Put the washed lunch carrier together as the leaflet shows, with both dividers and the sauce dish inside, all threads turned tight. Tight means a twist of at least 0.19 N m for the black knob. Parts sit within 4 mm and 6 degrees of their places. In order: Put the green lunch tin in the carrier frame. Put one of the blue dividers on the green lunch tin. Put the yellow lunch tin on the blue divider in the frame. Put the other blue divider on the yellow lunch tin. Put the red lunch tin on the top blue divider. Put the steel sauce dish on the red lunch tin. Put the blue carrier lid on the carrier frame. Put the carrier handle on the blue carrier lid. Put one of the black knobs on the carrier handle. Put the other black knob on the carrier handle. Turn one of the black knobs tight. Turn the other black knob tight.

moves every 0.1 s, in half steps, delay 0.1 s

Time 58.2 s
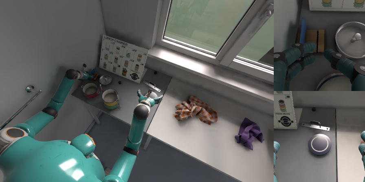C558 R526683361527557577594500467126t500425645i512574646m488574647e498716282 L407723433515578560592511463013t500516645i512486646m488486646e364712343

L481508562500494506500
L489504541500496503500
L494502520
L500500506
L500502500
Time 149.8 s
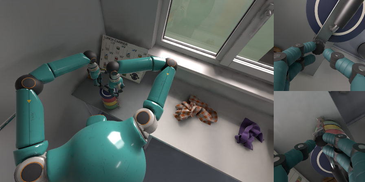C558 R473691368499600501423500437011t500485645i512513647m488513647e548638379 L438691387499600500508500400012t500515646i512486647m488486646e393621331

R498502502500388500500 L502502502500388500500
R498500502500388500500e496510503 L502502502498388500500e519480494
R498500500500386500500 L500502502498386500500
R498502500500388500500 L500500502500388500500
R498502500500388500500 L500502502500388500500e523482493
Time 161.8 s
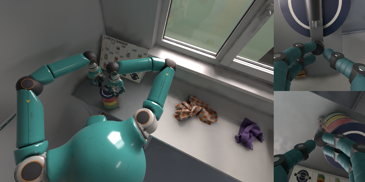C558 R473692368500600500401500483010t500485645i512513646m488513646e547641380 L438692387499600500458500409011t500515646i512487647m488487647e391623332

R500502502500386500500e500508502 L502502500500386500500
R500502502500386500500 L502504500498388500500
R498502502500386500500 L502502500498386500500e517480494
R498502502498388500500 L502504500500388500500
R498500500498388500500 L502502502500388500500
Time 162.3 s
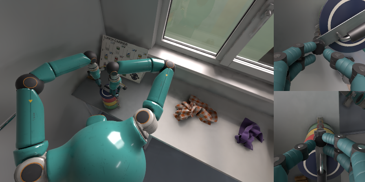C558 R473692369500600500468500405010t500485645i512513646m488513646e546645381 L438692387499600500560500420011t500515646i512487647m488487647e395618330

R498500500500388500500 L502500502498388500500e521480493
R498502500500388500500 L500500502498388500500
R498502500500388500500e496510501 L500502502500388500500
R496500499500388502500 L500504502500388500500
R498500498500388502500 L500502502500390500500e525482493
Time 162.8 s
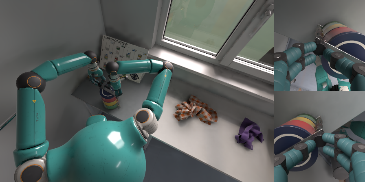C558 R472691368500600500567500426010t500485645i512513646m488513646e545648381 L439692388500600500599500513011t500515646i512487647m488487647e401613328

R500504498498390500500 L498504504498392500500
R500502498500398500500 L498500504500398500500e525482491
R498504498500416500500 L498504502500416500500e536480489
R500512498500454500500 L500514500500454500500
R500518500500506500500 L502520500500504500500
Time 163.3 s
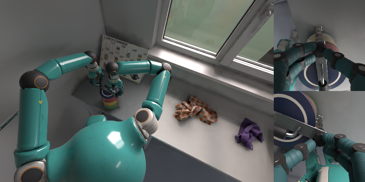C558 R472692368500600500600500497010t500485645i512512646m488513646e544652382 L439693389500600501560499580011t500514646i512487647m488486647e408608326

R500516502500560500500 L500518498498560500500e472524514
R498514504498598500500i500503502 L500516498498600500500m500501500e461528517
R500514502498612500500t500500501 L502516496500614500500e468526516
R502512502500616500500i500506504 L503514494500616502500e472526513
R502512502500616500500i500507505 L501514494500618502500e476526513
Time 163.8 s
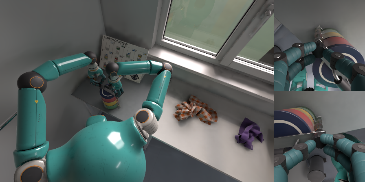C558 R472693368500600500565500424009t500486645i512509644m488514646e545650382 L439693389501600501599499511011t500514645i512487647m488486647e401614329

R502512502500616500500i500508506 L501514494498616502500e477524509
R502512500500616500500i500509506m500499501 L499514494500616502500e477524509
R502514500500616500500i500510506 L497514494500616502500m500501500e477524507
R504514502500616500500i500511506 L497514494500618502500t500501501i500501500e479524507
R504514502500616500500i500513506m500499500 L497514496498616502500e481524508
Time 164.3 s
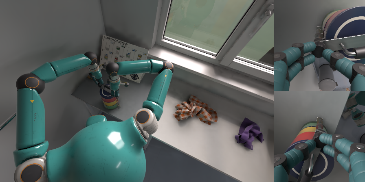C558 R473693368500600500465500406009t500486646i512508645m488514647e546646381 L439694388500600501557501418011t500514645i512486647m488486647e395619330

R502514500500616500500i500514506m500498499 L495512495498616502500t500502501e481526508
R502514500500614500500i500515506 L494512497500616500500i500502499m500502500e479526507
R502514500500576500500i500516506m500497499 L494512497500576500500m500503500
R502514500500530500500i500517507 L496512498498530502500i500503499
Ri500518507m500497499 L496512498498508502500
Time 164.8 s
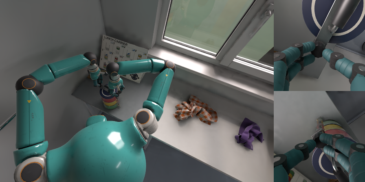C558 R473693368499600500411499455009t500486646i512509645m488514647e547644380 L438694388500600501486501401012t500514645i512485647m488485647e392623331

Ri500519507 Lt500503502i500504499
Ri500519507 Lm500503500
R500500502500500500500i500520507m500496499 L500500502500500500500i500504499m500504500
Ri500521507m500496498 Lm500504499
Ri500519505 Li500504499
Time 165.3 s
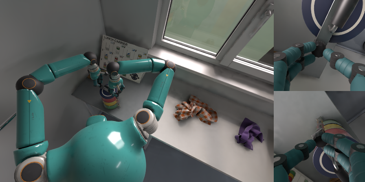C558 R473692368499600500411499455015t500486646i512523651m488512646e547644380 L439693388500600501486501401011t500515646i512488646m488487647e392623331

Ri500497498m500500499 Lt500501500i500501500
Ri500487496m500501501
Ri500486495m500502501 L498502498
R498494498i500491497 L498496498498502500500
R496490498500490498500m500502501 L497488496496490499500t500500499
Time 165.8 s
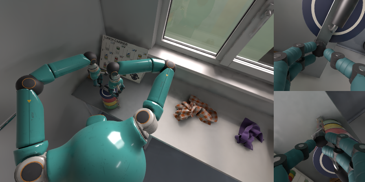C558 R473692368499600500410499456011t500486646i512515647m488512646e547643380 L438693388500600501485501401012t500516646i512487647m488487647e392622331

R496490499500446498500 L499488496496446499500t500499499i500501499
R498496500500404498500 L500494500498404500500m500500499e515480494
R500500502498388500500 L502502502500386500500t500499500i500499500m500498500
R498502502498384500500 L504502502500384500500m500498501e519478494
R498502502500382500500 L502504502498384500500
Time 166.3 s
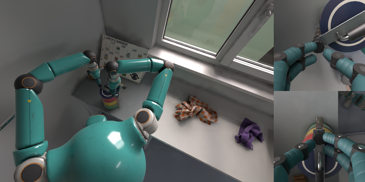C558 R472690368500600500461500408011t500486646i512514647m488513647e545645381 L438691387500600500553500416010t500515645i512488646m488488646e394618330

R498502500500384500500 L499502504498384500500e521480493
R498502500500384500500 L500500502500384500500
R498502500500382500500 L502502502500382500500
R498502500500384500500e500494500 L500504502498384500500e525482493
R498502498498386500500e502486498 L499502504498386500500
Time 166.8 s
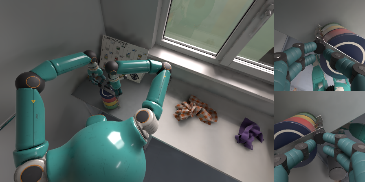C558 R472691368500600501573500432011t500486646i512514647m488513647e544649382 L439691388500600500598500521011t500515646i512487646m488487647e401612328

R500500498498392500500 L498500502500394500500
R500502498500400500500 L498502500500402500500e529482492
R498512498500432502500 L498516502498432500500e531488492
R500528500 L500528502e520502501
R500526502500528500500 L502528500500528500500e486520512
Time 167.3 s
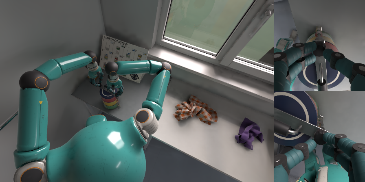C558 R472693368500600500600500496010t500486646i512513646m488512646e544651382 L438693388500600500560500580010t500515646i512487646m488487646e408608326

R499518504500578500500 L504522499500580500500m500499501e463530517
R498518504498606500500 L502520500500606500500e464528515
R498516504498614500500 L500520502500614500500m500496503e470526512
R499516504500614500500i500503502m500503502 L500518500500616500500m500494504e472526513
R501516504500616500500i500504503m500504503 L502518500500616500500e474528513
